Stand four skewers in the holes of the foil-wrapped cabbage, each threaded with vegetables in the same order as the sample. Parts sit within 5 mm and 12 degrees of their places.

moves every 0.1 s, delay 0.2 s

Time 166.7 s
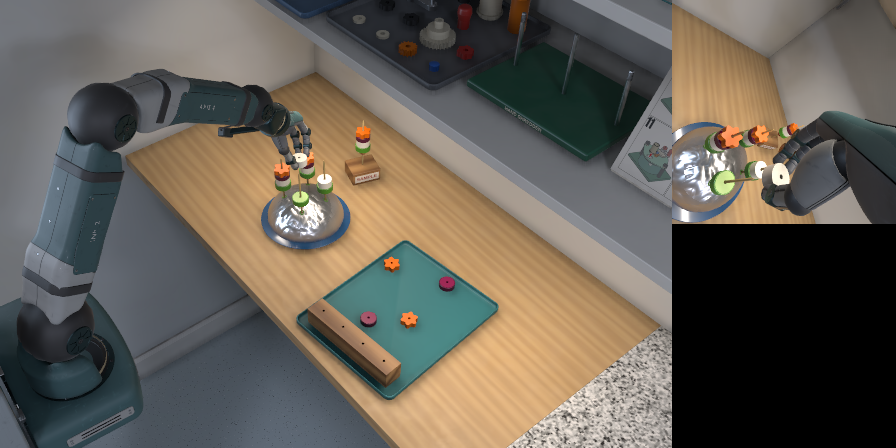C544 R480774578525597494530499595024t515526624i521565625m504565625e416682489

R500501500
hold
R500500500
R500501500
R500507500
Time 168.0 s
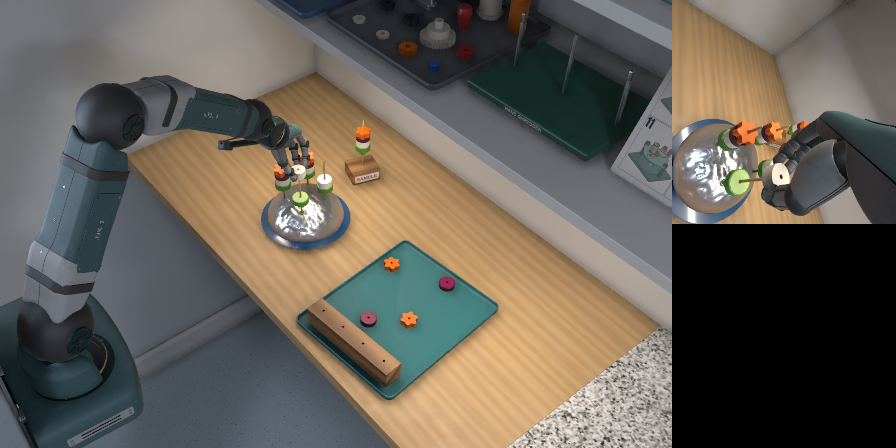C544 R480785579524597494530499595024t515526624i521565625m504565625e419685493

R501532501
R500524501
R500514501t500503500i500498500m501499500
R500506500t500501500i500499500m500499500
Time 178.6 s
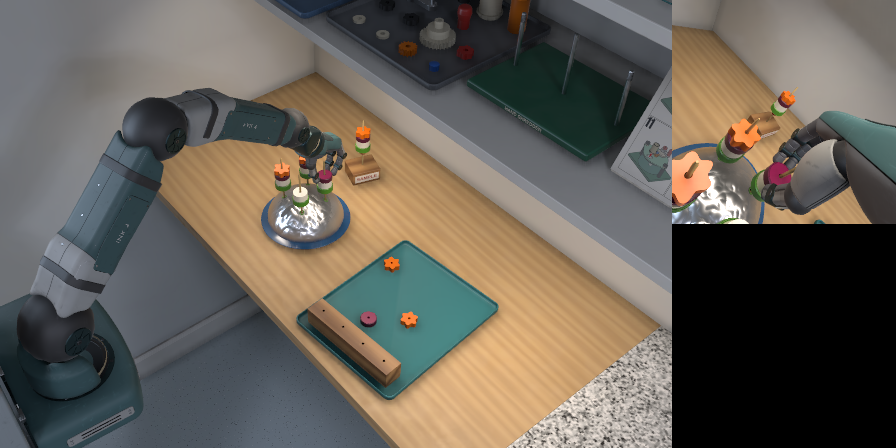C544 R494795589497600506568498573027t515525625i522567626m504569625e431699504

Rt500495500i500506500m500505500
Rt500497500i500503500m500501500
R500499500t500499500
R500492500i499500500
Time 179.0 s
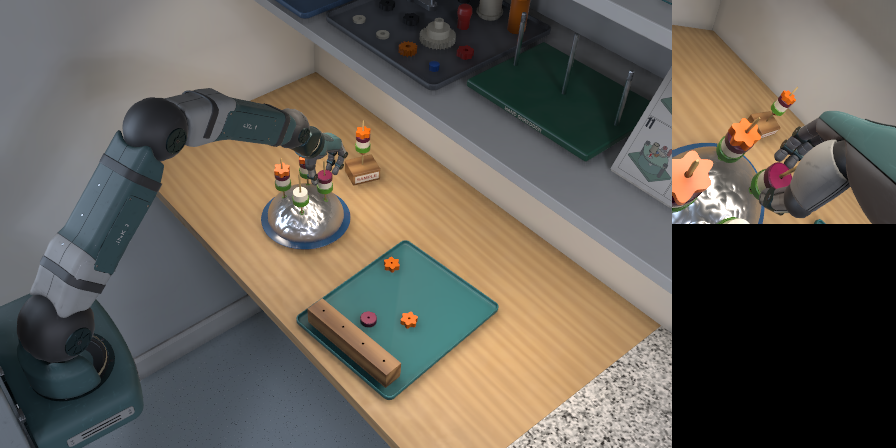C544 R494795589497600506568498573038t515521625i522573626m504574625e431699504

R500482499
R503471495500501500500
R508466489500502500500
R516473479500504500500
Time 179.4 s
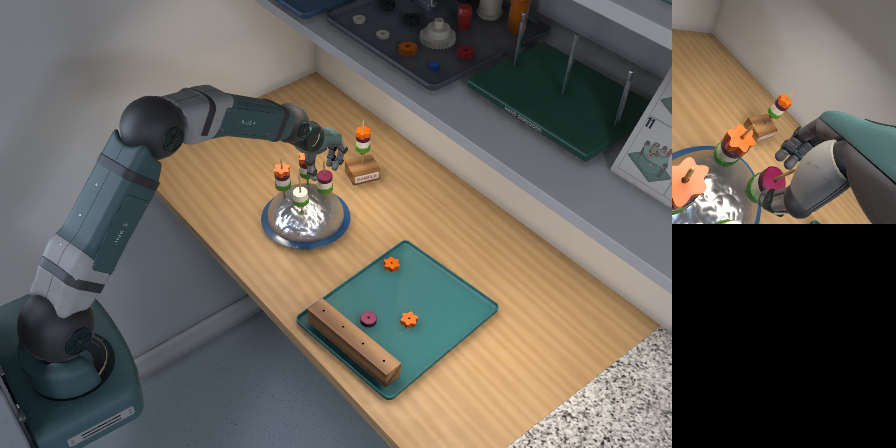C544 R494788589497600506569498573037t515520625i521573626m504573625e429696501

R523485468499505500500
R526499458499506499500
R525511453499507499500
R519521451499507499500
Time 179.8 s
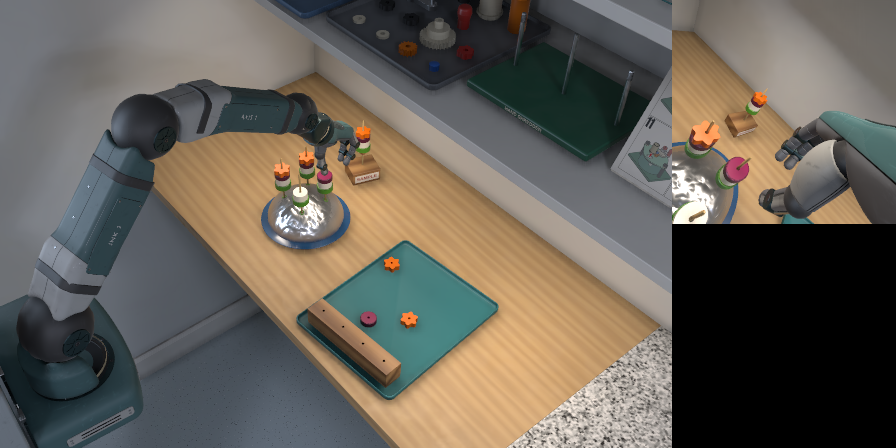C544 R502781576498600505574498568037t515520625i521573626m504573625e430691494

R514527451499506499500
R511530452499506499500
R510532452498506499500
R510532452498506500500
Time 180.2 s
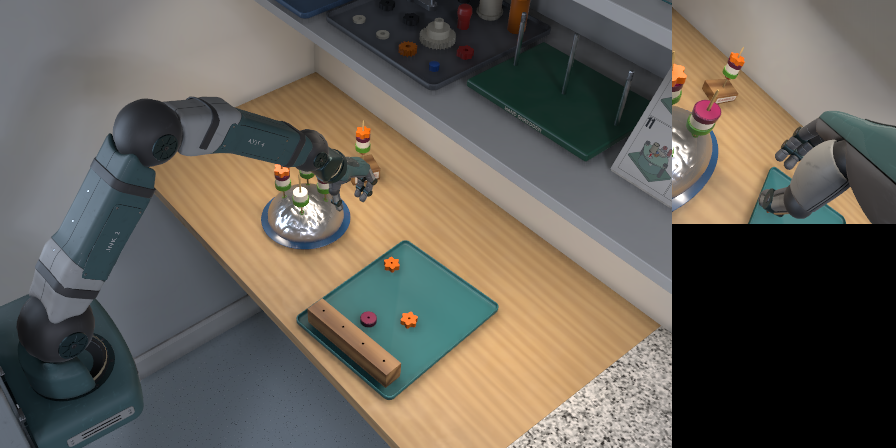C544 R508792556500600504580497560037t515520625i521573626m504573625e432689488

R510532451498506500500
R510532451499507499500
R510531452499507499500
R510530453499507499500
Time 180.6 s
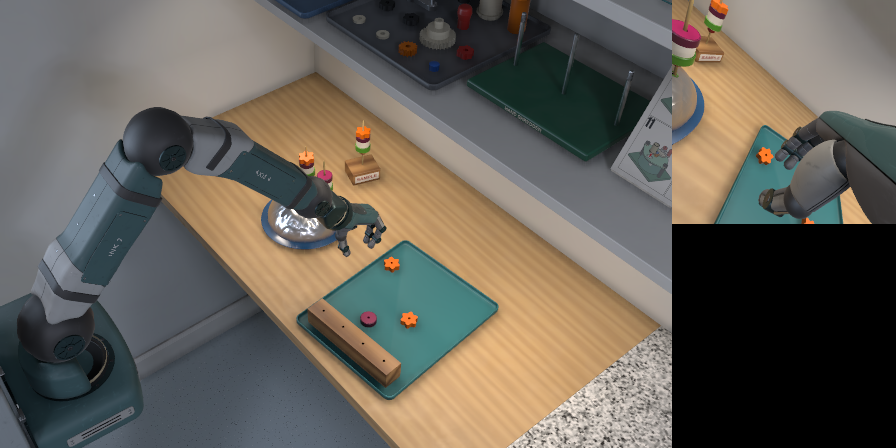C544 R512805536501600502585498553037t515520625i521573626m504573625e437690484

R510529455499507500500
R508522465499506500500
R505515476499504500500
R503507488
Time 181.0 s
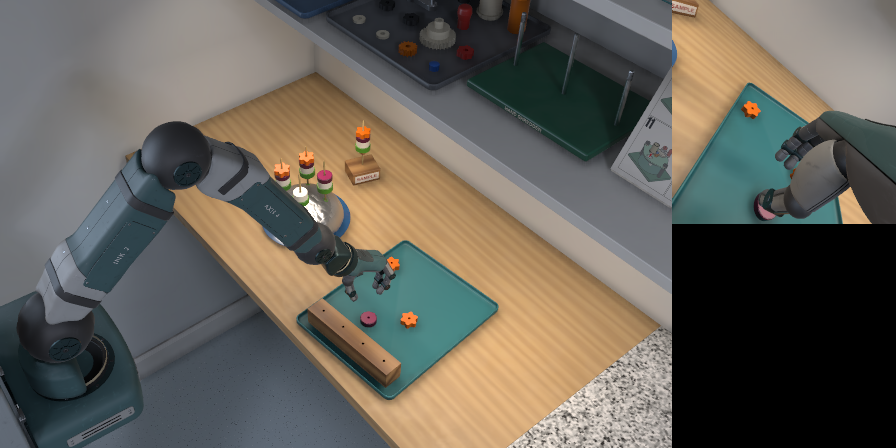C544 R515817519502600501590498544037t515520625i521573626m504573625e444694480

R501503495500501500500
R501501499
hold
hold
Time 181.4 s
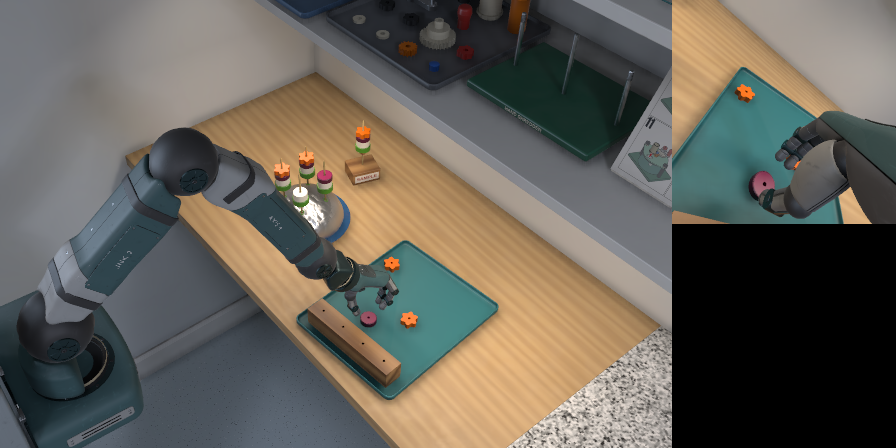C544 R516819516502600501591498542037t515520625i521573626m504573625e445694479

hold
R500508500
R500516500
R500518500
R500515499
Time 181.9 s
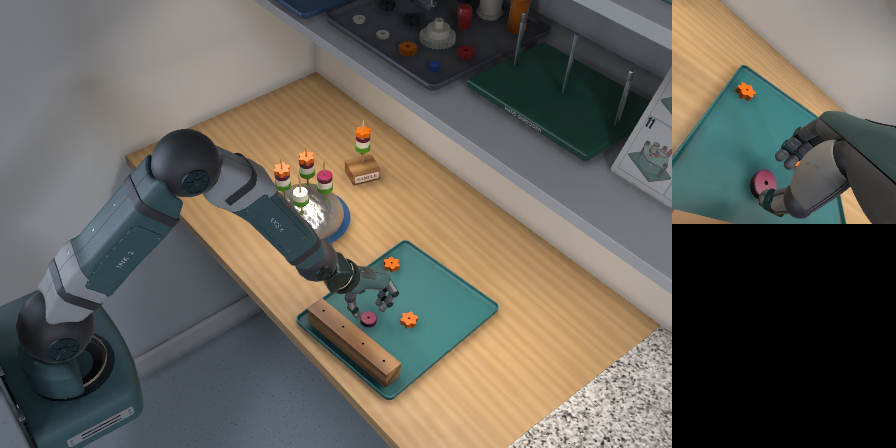C544 R516822516502600501591498542037t515520625i521573626m504573625e447696480

R499509499
R499505500
R500502500
hold
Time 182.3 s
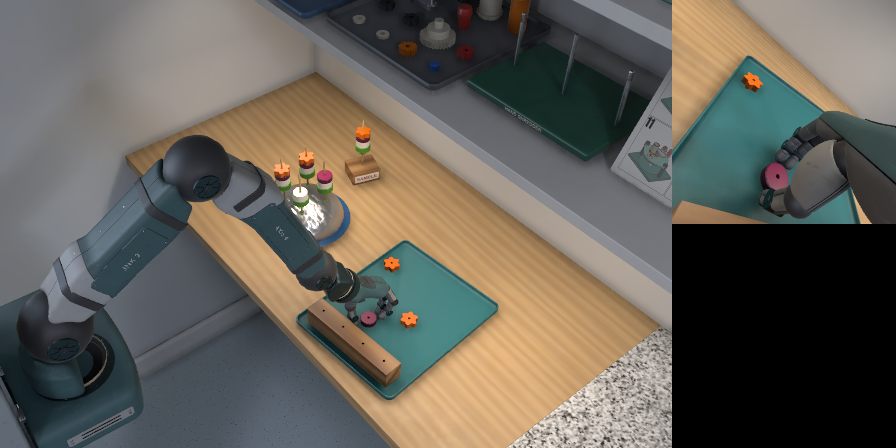C544 R516827516502600501591498542037t515520625i521573626m504573625e449699481

Rt500506500i500494500m500495500
hold
Rt500506500i500493500m500495500
Rt500502500m500495500
Rt500501500i500499500m500495500
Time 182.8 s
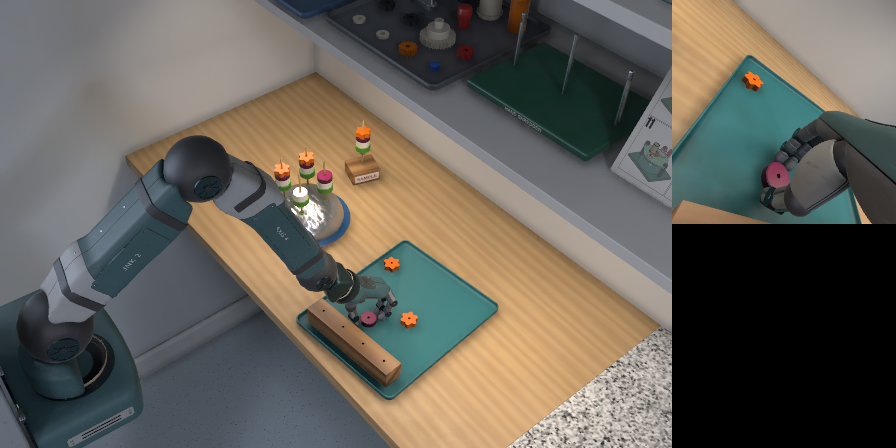C544 R516827516502600501591498542029t515524625i521568626m504568625e449699481

R500501500t500505499i500496499m500500499
Rt501510498i500494498m500500499
Rt501513497i500492498m500498499
Rt501512497i500493498m500497499
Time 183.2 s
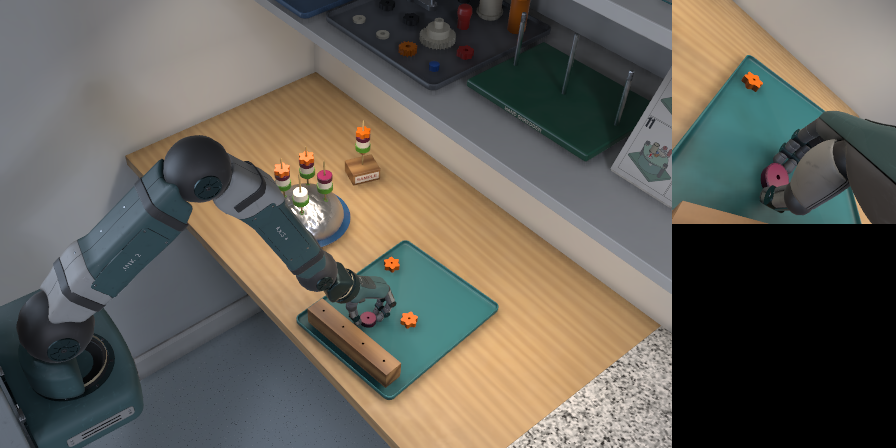C544 R516827516502600501591498542028t515524625i521567626m504567625e449699481

Rm500496499
Rt501510498
hold
hold
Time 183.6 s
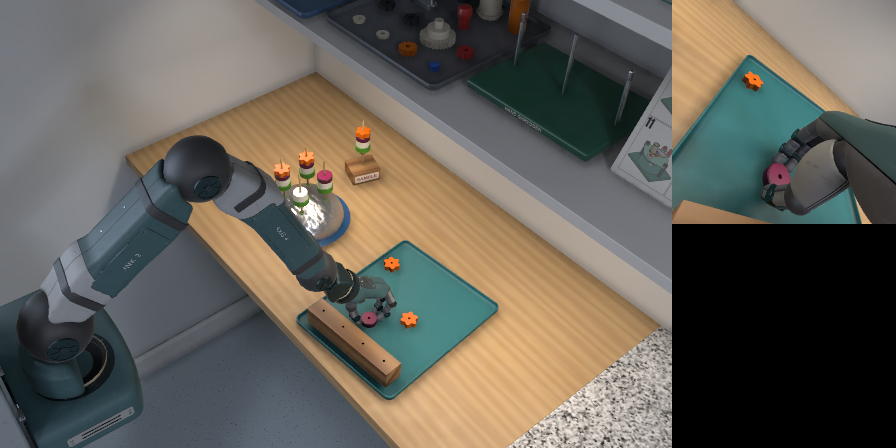C544 R516827516502600501591498542025t515526624i521565625m504567625e450699481

R500493500t500508498
R499485501i499495499m500497499
R496477507500498500500t500507499i499496499
R492474515500496500500t500506499i500497499m500498499
R486472525500494500500t500505499
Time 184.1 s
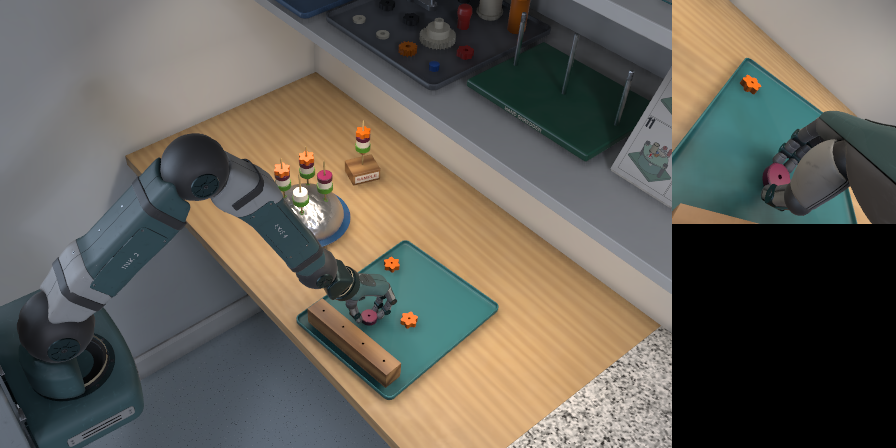C544 R516823516502600501591498542025t515526624i521565625m504567625e446696480

R481471534500492500500
R478471538500491500500
R477471539500491500500
R477471540500491500500
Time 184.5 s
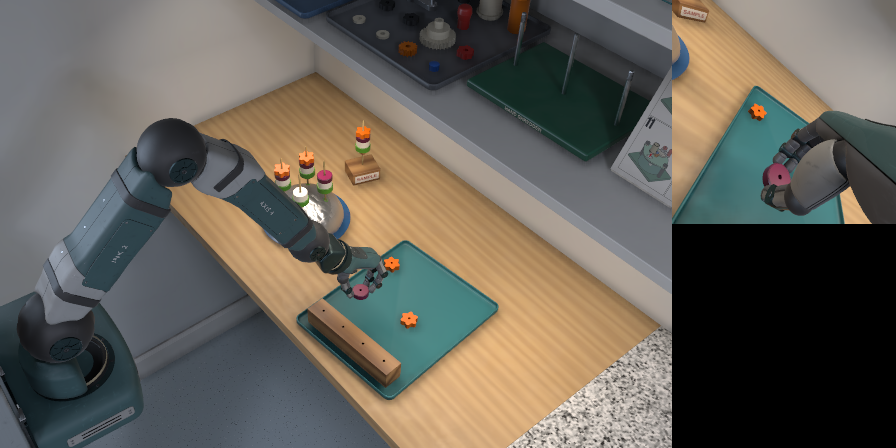C544 R510811527502600501586498551026t515525625i521565625m504567625e437689482

R477471540500491500500
R476471540500491501500
R476471540500492501500
R477470540501492500500
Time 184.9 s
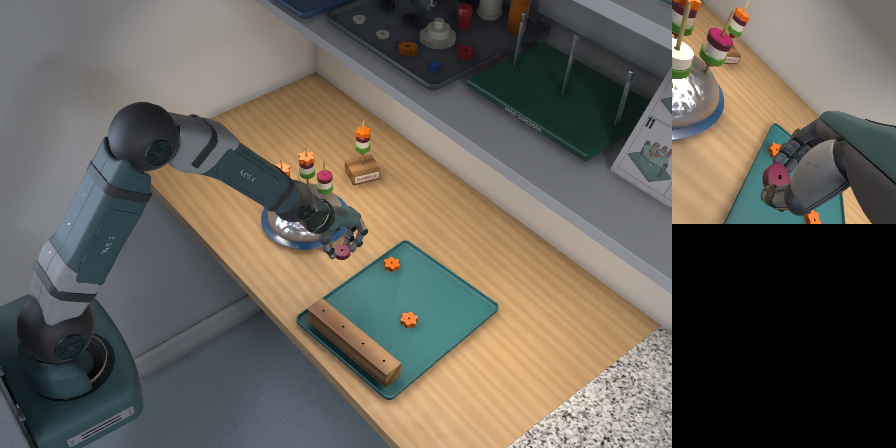C544 R500799544502600501578498562026t515525624i522565625m504567625e428685484

R477471540501491500500t501506499
R477471540500491500500
R476471540500492500500
R477472539500492500500i499497500
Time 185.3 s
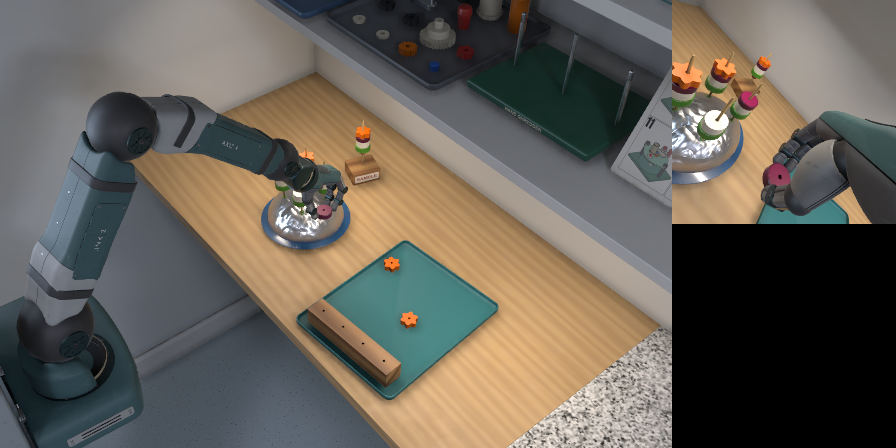C544 R491786560502600501570498571026t515525625i522565625m504567625e422682486

R478474536500493500500t500505499
R484480527500495500500
R489487518500497500500
R494495509
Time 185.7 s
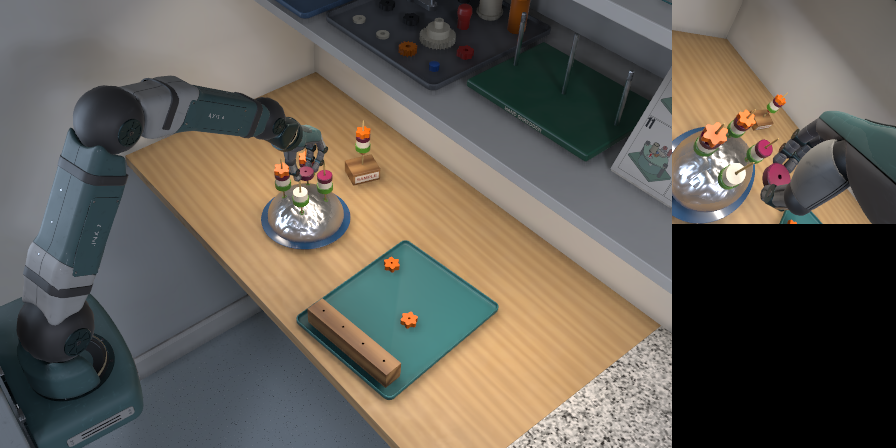C544 R483775575502600501562498579026t515525625i521566626m504567625e418682489

hold
R499501500501500500500
hold
hold
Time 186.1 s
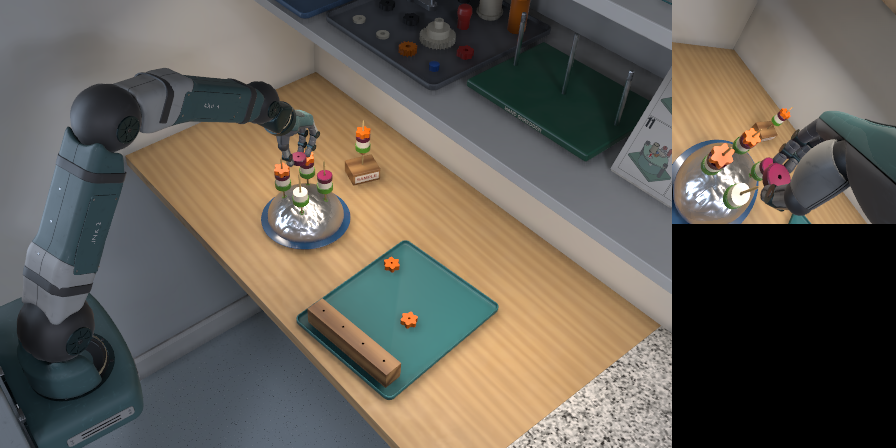C544 R481773579501600501560498580026t515525625i521566626m504567625e418682489

hold
R501510500
R501519500
R500520500
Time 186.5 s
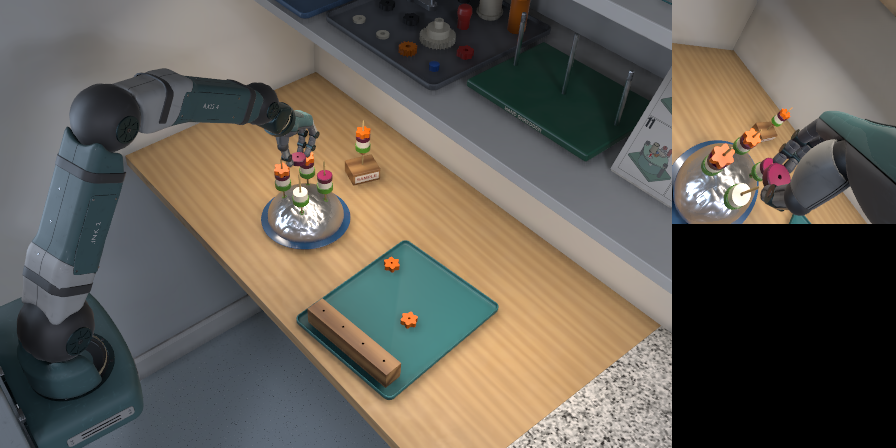C544 R480773579502600502560497580026t515525625i521566626m504567625e418682490

R500515500
R500512500500500500500
R500512500
R500516500
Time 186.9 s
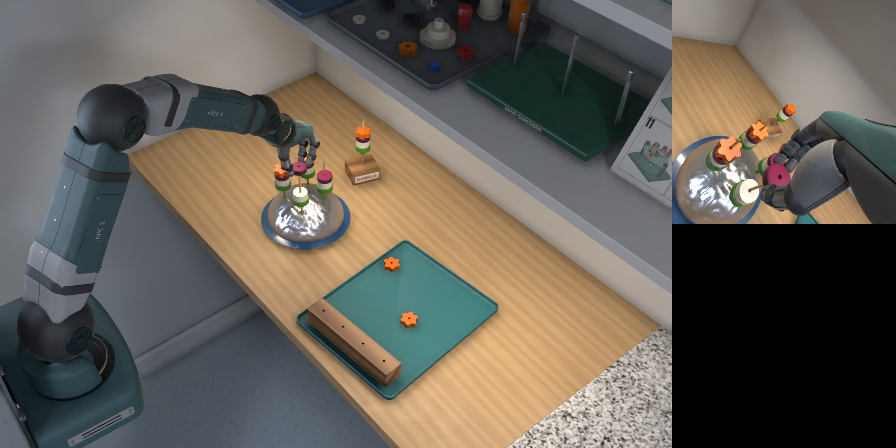C544 R480781579502600502560498580026t515525625i521566626m504567625e420684492

R500520501
R501523502
R501524502
R501518501
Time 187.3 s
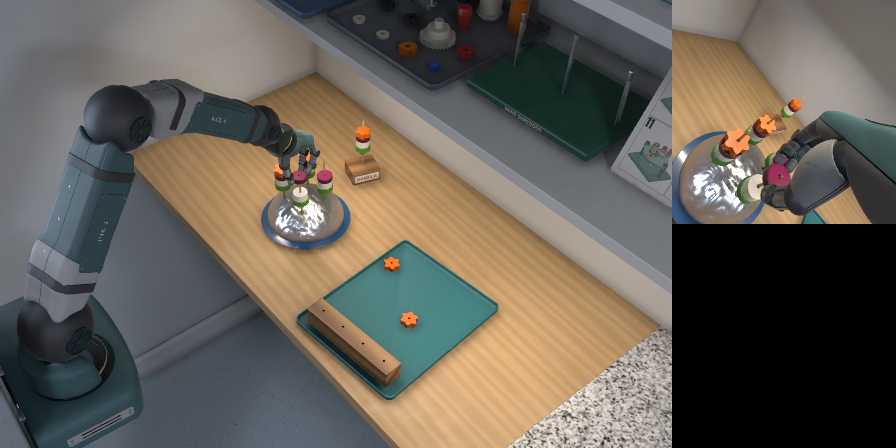C544 R481788579501600502560498580026t515525625i521566626m504567625e422687495

R500510500t499504499i500498499m500499500
R500504500t500501500i500499500
R500502500t500499500i500501500m500501500
Rt500497500i500503500m500503500
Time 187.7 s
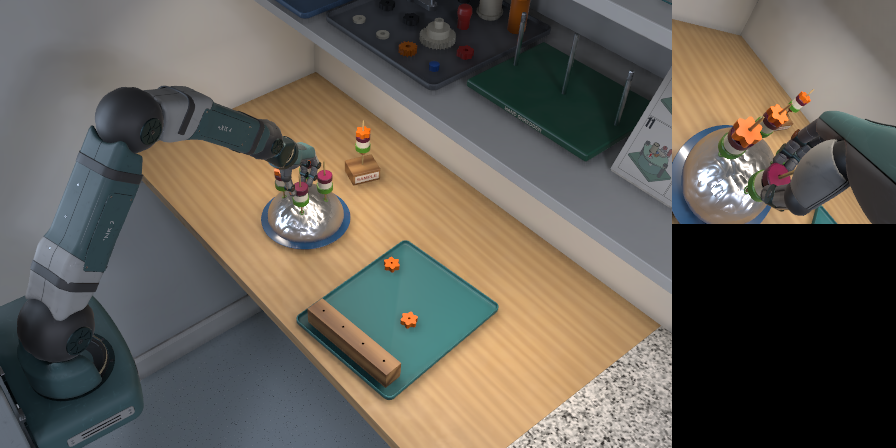C544 R481795579501600502560498580026t515525624i521566626m504567625e424689497

Rt500495500i500505500m500505500
Ri500507500m500505500
Rt500498500i500505500m500503500
R500499500i500502500
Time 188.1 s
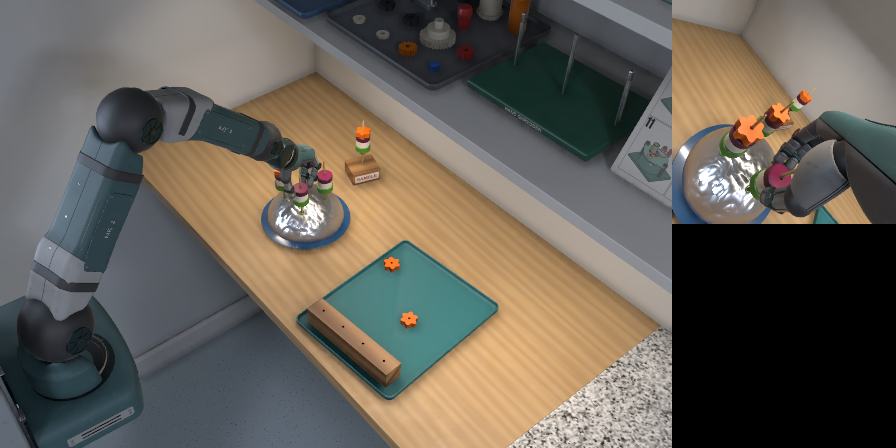C544 R481795579501600502560498580034t515521625i521570626m504571625e424689497

R500492500t500501500
R500484499
R503475496500501500500
R507472492500502500500
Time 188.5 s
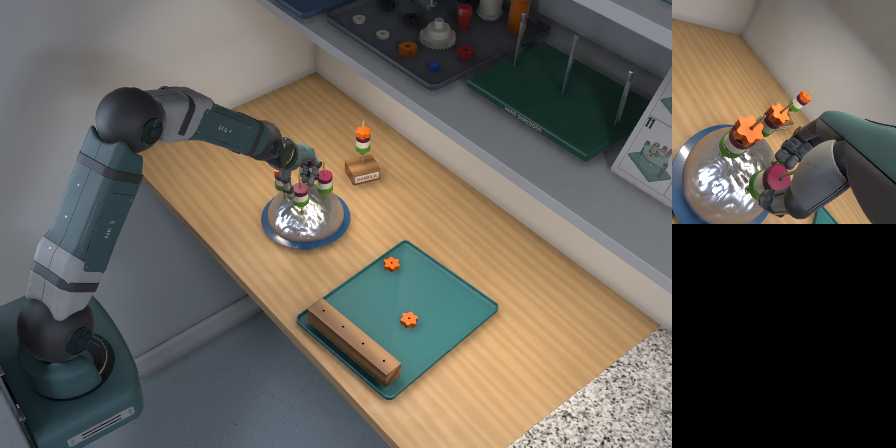C544 R481793579502600502560498580038t515520625i521573626m504573625e423688496

R513481485500504500500
R520495478500505500500
R527510471499507500500
R531518465499509500500
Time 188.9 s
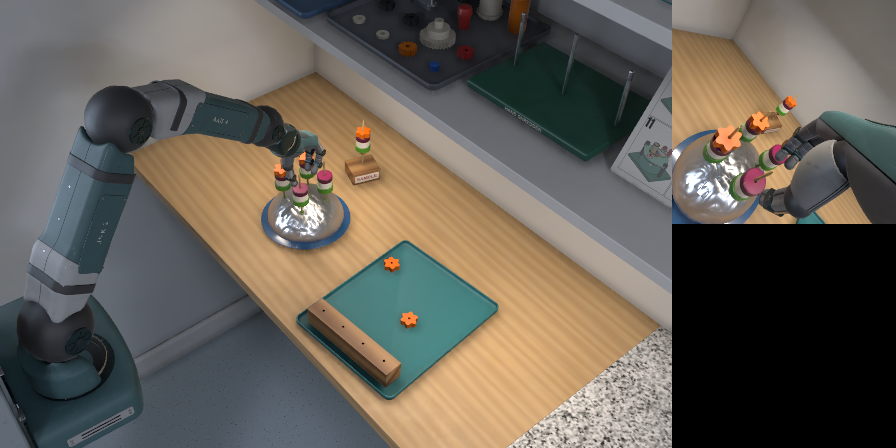C544 R485784575502600502563497577037t515521625i521573626m504573625e422685491

R533522462500509500500
R534522461500509500500
R534523461500510500500
R534523462500510500500
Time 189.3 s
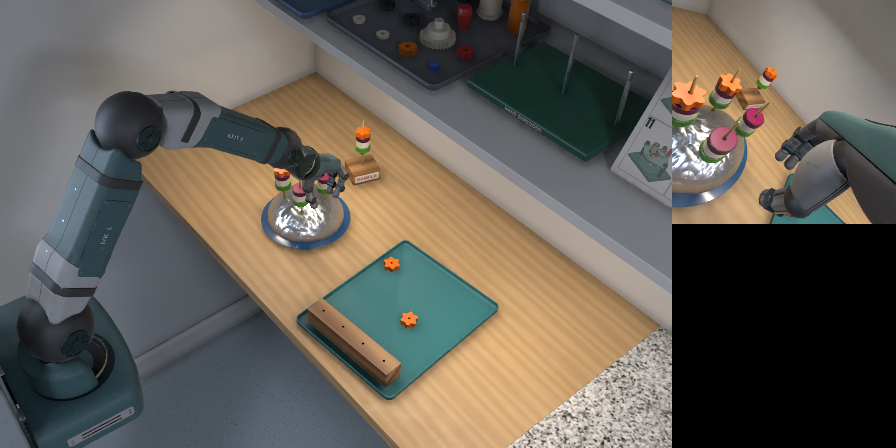C544 R497792561502600502572498569037t515521625i521573626m504573625e428687488

R534522462500509500500
R534522461500509500500
R534522461500509499500
R534522461500509499500
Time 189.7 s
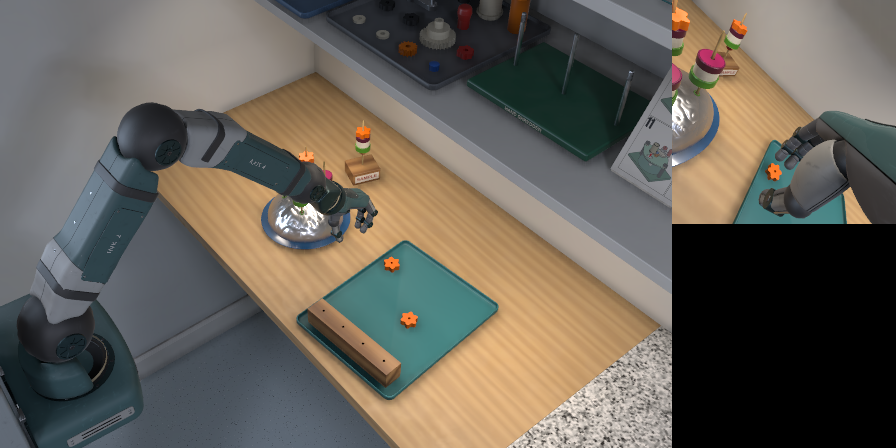C544 R511801545501600501581498558037t515521625i521573626m504573625e437691486

R534522461500509500500
R534522461500509500500
R533521462500508500500
R530520465500508500500
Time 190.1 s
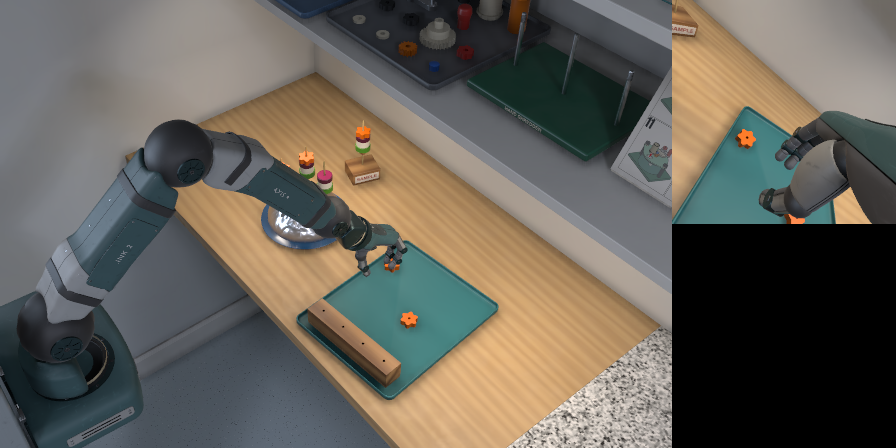C544 R524811529501600501588498547037t515521625i521573626m504573625e446697482

R523515473500506500500
R515510482500504499500
R507505490
hold
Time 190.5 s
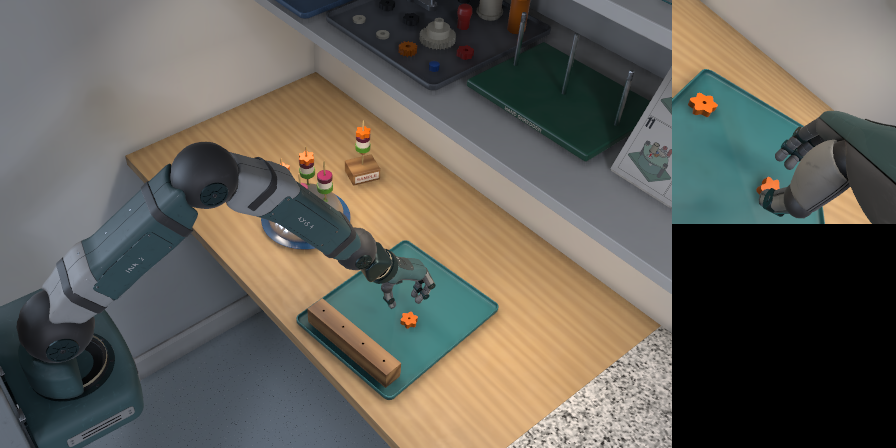C544 R535818517501600501593498537037t515521625i521573626m504573625e453703479

R501501499
hold
hold
R500499500
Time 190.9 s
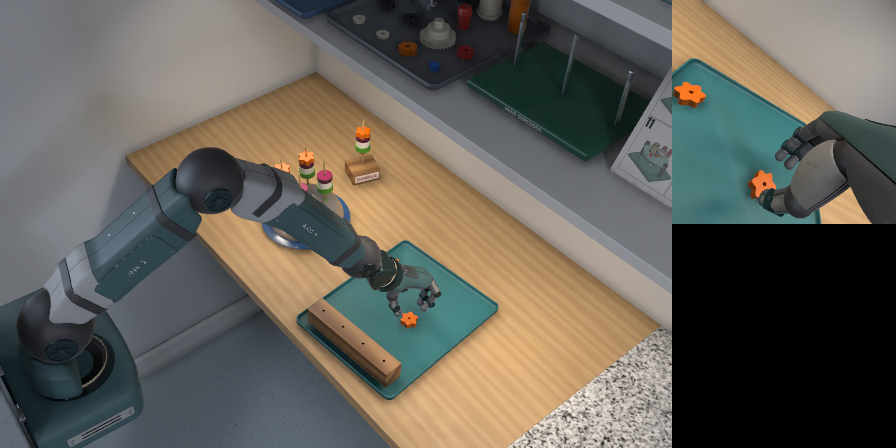C544 R537819515502600501593498537037t515521625i521573626m504573625e454703478

hold
hold
R500508500
R500516499
